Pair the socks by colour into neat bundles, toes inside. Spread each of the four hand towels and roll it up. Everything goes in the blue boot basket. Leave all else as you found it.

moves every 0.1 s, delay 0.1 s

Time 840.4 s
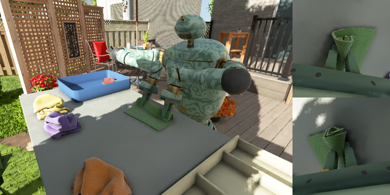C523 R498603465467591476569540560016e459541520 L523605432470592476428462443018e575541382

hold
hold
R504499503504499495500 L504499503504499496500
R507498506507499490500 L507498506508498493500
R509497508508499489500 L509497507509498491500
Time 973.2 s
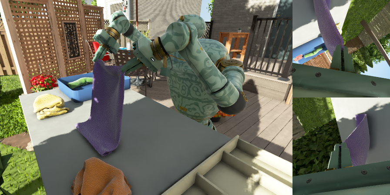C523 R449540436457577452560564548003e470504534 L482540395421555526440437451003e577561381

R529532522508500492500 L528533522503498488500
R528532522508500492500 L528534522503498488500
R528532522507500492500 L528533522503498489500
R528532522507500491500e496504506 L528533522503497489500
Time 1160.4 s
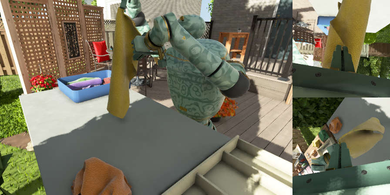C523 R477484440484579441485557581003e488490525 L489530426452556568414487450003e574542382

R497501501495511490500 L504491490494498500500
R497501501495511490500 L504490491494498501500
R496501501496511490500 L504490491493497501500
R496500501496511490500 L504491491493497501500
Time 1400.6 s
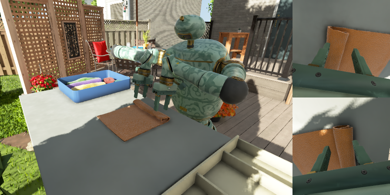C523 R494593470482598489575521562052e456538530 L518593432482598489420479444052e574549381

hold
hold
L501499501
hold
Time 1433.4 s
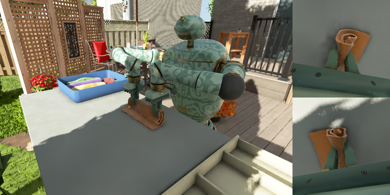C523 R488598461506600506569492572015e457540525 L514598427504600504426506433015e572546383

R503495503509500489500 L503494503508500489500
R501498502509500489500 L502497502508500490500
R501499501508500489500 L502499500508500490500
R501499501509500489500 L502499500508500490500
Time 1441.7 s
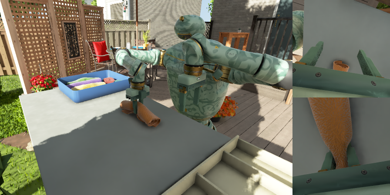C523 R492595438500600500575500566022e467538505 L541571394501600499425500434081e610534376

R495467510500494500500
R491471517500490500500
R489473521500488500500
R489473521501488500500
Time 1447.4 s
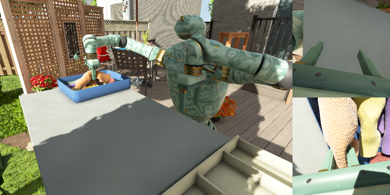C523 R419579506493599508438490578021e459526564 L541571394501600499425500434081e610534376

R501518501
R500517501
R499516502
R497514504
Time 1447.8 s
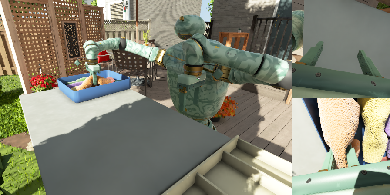C523 R419587506493599508438490578021e458530565 L541571394501600499425500434081e610534376

R497513506
R497512506
R497512505
R496511505
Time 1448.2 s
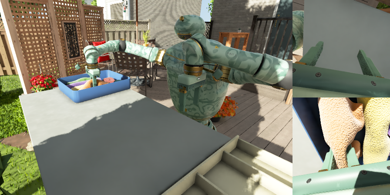C523 R417593508493599507438490578021e457533566 L541571394501600499425500434081e610534376

R497511506
R497512505
R498511504
R498511503
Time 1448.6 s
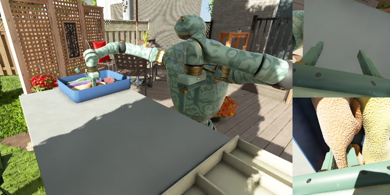C523 R415599510493600507438490578021e457536567 L541571394501600499425500434081e610534376

R499511503501499501500
R499509502
R500506502500500500500
R500502501
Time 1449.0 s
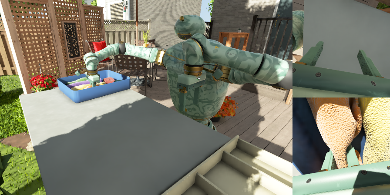C523 R415603511493599508438489577021e457538567 L541571394501600499425500434081e610534376

hold
hold
hold
R500500500500499500510
R500500500500500500500
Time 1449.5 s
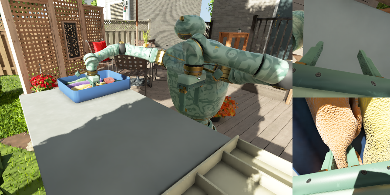C523 R415603511493599508437490577032e457538567 L541571394501600499425500434081e610534376

R501500500500500500512
R501499499500500500500
R501499499500500500512
hold
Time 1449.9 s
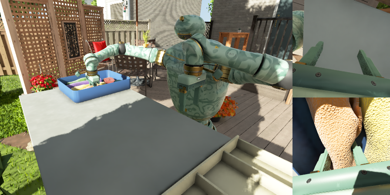C523 R415603510493599508438490578056e457538567 L541571394501600499425500434081e610534376

R501497499
R501487499e501491498
R502477498
R503472498
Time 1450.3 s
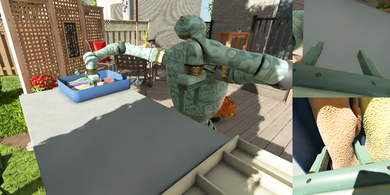C523 R415598510493599508438490577056e457535566 L541571394501600499425500434081e610534376

R503471498500500500503
R502468499
R503466501
R504464502
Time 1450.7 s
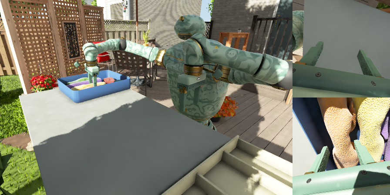C523 R416585509493599508438490577059e459529566 L541571394501600499425500434081e610534376

R504463503
R504464508500500499500
R504465514499500498500
R504466518498501498500e507492512
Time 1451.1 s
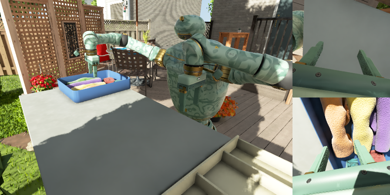C523 R418569513494600507437491577059e462522569 L541571394501600499425500434081e610534376

R504469517498501498500e505495510
R503481510e503497505
hold
hold
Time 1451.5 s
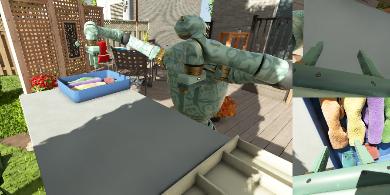C523 R419560518496600505438493578059e463521572 L541571394501600499425500434081e610534376

hold
R485500494495500504500
R470502486490499508500
R464503482488499509500
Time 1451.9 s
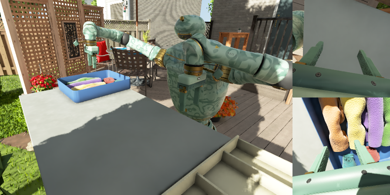C523 R412561514490600498438496578059e462523570 L541571394501600499425500434081e610534376

R465503483488499509500
R471507485490500509500
R476512486492500509500
R479515487493500508500
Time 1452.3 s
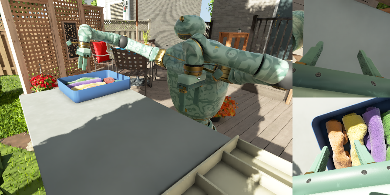C523 R399564507478596484437499578059e459528568 L541571394501600499425500434081e610534376

R479515487494500508500
R479515488494500508500
R481514488494500507500
R488508493496500505500
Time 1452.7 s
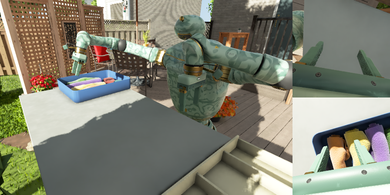C523 R390571502469592476438500578059e457533566 L541571394501600499425500434081e610534376

hold
hold
hold
R499510499
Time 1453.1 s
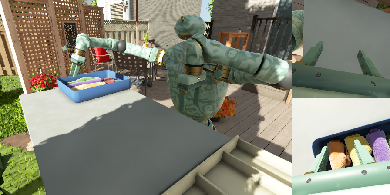C523 R389571501467591474438500578059e457534566 L541571394501600499425500434081e610534376

R498519497
R497522497
R497522497
R497522498
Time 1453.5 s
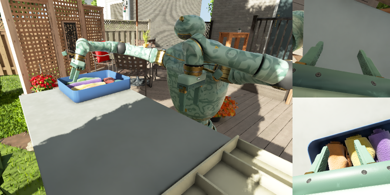C523 R388581500467591474438500578059e456538565 L541571394501600499425500434081e610534376

R497521497
R498517497
R498514498
R498512499
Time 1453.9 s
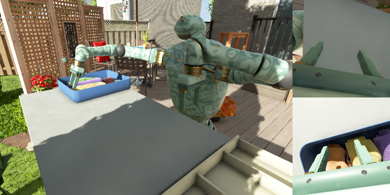C523 R386589498467591474438500578059e455542564 L541571394501600499425500434081e610534376

R497511499
R497507498
R496502497
R495499496
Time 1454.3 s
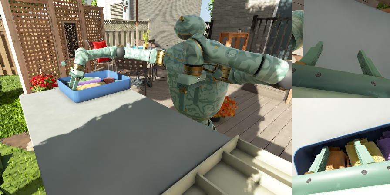C523 R385592497467591474438500578059e455543562 L541571394501600499425500434081e610534376

R495499496
R496500496
R496500497
R496499497
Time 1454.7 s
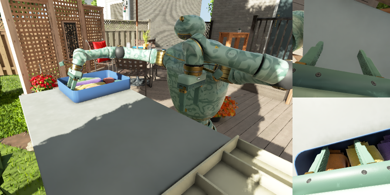C523 R382592496467591474438500578059e454543559 L541571394501600499425500434081e610534376

R496499497
R495499497
R495499496
R496499497
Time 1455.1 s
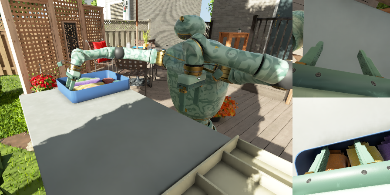C523 R380592494467591474437500578059e454544555 L541571394501600499425500434081e610534376

R496499497
R496499497
R496500497
R497500498
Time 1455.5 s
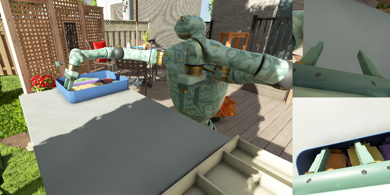C523 R379592493467591474438500578059e453544552 L541571394501600499425500434081e610534376

hold
hold
hold
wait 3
R503493503
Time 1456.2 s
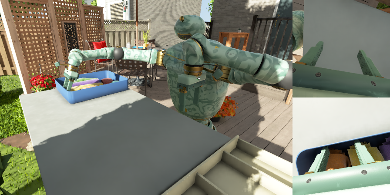C523 R378592492467591474437500578059e453544551 L541571394501600499425500434081e610534376

R505487505
R506485505499500500500
R508484505499500500511
R512476509
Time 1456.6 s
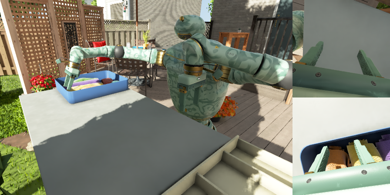C523 R381586494467590473438500578059e454541556 L541571394501600499425500434081e610534376

R517467512500500500521
R520462513
R520463513500500500510
R525467512e509483522
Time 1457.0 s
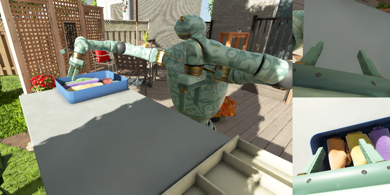C523 R389571500466590473438500578090e457535566 L541571394501600499425500434081e610534376

R530471511500500499510
R533472511
R533474511500500499510
R532474511
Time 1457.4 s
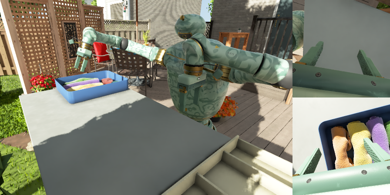C523 R402559505466590473438500578110e462530576 L541572394501600500425500434081e610534376

R532474511
R533479508500501499500
R534485505
R534488504499502498500
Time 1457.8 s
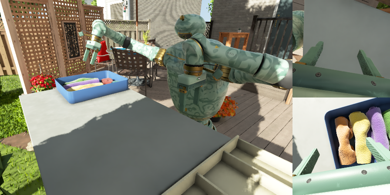C523 R416550509466590473439500579110e465528583 L541571394501600499425500434081e610534376

R531488504
R520492503500501499500
hold
hold
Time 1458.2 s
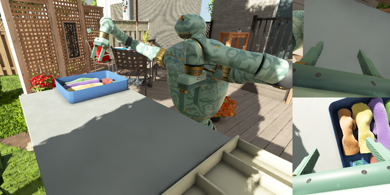C523 R425547510466590473440501580110e467528586 L541571394501600499425500434081e610534376

hold
hold
hold
hold
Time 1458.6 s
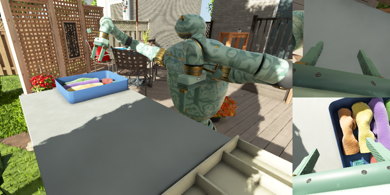C523 R425547510467590473440501580110e467528586 L541571394501600499425500434081e610534376

hold
hold
hold
hold
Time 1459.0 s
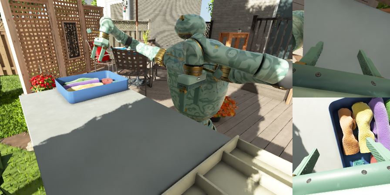C523 R425548510467590473440501580110e467528586 L541571394501600499425500434081e610534376

done
